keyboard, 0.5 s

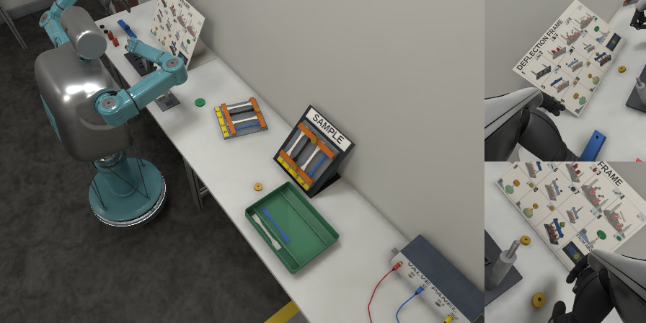R -428 1216 1400, 0 100 0, 70 0 71, 21, tips 16 22 107, 17 72 108, 6 43 74. L -678 1109 1720, 0 100 0, -96 0 -28, 96, tips 15 12 123, 21 -106 124, 4 -106 125. Base. Camera 1281, 0 83 56, 100 0 0

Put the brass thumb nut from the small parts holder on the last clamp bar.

R> d1 f17
